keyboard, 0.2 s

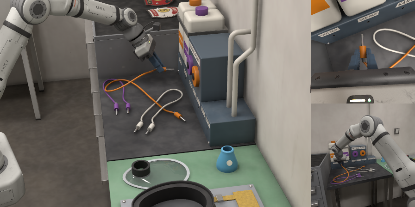R -14 796 1721, 54 84 -3, -13 4 -99, 14. Base. Camera 1677, -2 48 88, 100 4 0

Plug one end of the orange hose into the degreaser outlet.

> d2 f6 w33 i1 q7 x14
